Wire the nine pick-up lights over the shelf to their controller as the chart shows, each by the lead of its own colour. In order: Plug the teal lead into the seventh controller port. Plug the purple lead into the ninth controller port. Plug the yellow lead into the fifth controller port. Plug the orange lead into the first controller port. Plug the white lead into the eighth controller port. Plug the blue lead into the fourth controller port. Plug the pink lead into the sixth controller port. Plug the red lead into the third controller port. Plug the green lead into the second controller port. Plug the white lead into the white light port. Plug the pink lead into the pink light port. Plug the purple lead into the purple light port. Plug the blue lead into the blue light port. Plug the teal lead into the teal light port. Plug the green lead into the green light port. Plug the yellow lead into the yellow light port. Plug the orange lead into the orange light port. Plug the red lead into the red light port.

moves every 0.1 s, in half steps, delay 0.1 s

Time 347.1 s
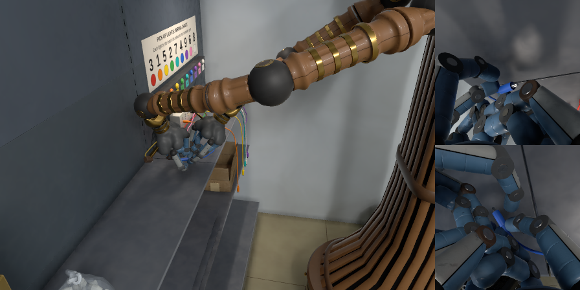C528 R466650507437577487575564516000t500528637i508500677m500476592r488500679e574589599 L461653505529591530406533490000t500471637i530500669m500521588r469500670e530559436

L506498504i505500502r495500502
Lt500496492i505500502r495500502
Li505500502r495500502
L504496501t500496491i505500502r495500502
Li505500502r495500502
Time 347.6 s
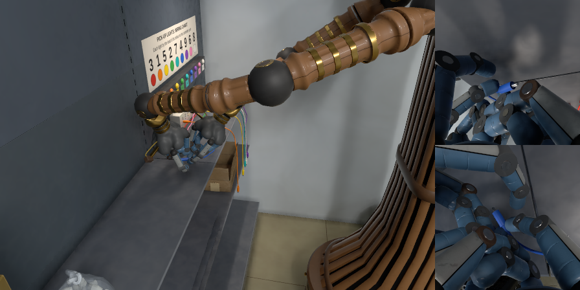C528 R466650507437577487575564516000t500527637i508500677m500476593r488500679e574589599 L461653506529591530406533490000t500471637i537500672m500521587r462500673e530559436

R509486501 L501486497i505500502r495500502
R518466504 L494468489t500496492i505500502r495500502
R527442505499500503500 L489452476500494500500i505500502r495500502
R533422503496502508500 L488444462500486500500t500496491i505500502r495500502
R533410498495502510500 L488450449497478499500i505500502r495500502e503474467
